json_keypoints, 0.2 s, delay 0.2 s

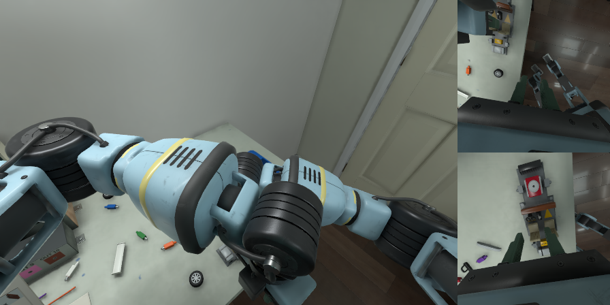R 450 -36 57, 2 -3 -100, -79 -62 0, 43. L 279 -57 166, 1 0 -100, -79 -62 -1, 27. Base. Head 0 42. Camera 170 0 574, 74 0 -67, 0 -100 0
{"right": {"points": [447.5, -32.4, 176.7, 475.1, -16.8, 56.8, 425.8, -55.7, 56.8]}, "left": {"points": [277.7, -57.2, 286.3, 260.3, -71.9, 166.1, 297.7, -42.7, 166.5]}, "base": [0.0, 0.0, 0.000], "head": [0.002, 0.734]}

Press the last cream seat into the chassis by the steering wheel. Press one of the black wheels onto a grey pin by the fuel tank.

{"right": {"points": [468.7, -72.0, 231.2, 496.4, -51.5, 111.1, 446.7, -100.1, 111.5]}, "left": {"points": [281.1, -57.0, 283.9, 247.9, -84.0, 163.5, 316.8, -30.1, 164.2]}, "base": [0.2, 0.0, 0.000]}
